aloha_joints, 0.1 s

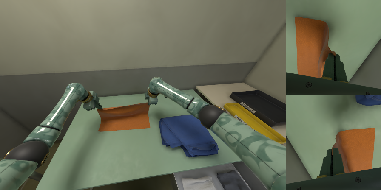R joints 69 17 -61 64 80 -93 -23, 638 -129 950, 31 10 -95, -95 2 -31, 2. L joints 56 18 -27 64 76 -103 -45, 643 216 954, 29 -27 -92, 95 0 31, 2. Torso joints 377. Base. Head -8 38. Camera 138 -12 1427, 78 -11 -62, -14 -99 0
[0.981, 0.321, -0.464, 1.111, 1.326, -1.795, -0.781, 0.02, 1.202, 0.303, -1.068, 1.115, 1.395, -1.625, -0.407, 0.02, 0.377, 0.000, 0.000, 0.000, -0.140, 0.664]

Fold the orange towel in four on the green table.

[0.965, 0.330, -0.461, 1.134, 1.324, -1.787, -0.782, 0.03, 1.194, 0.310, -1.072, 1.138, 1.383, -1.622, -0.393, 0.03, 0.377, 0.000, 0.000, 0.000, -0.140, 0.664]
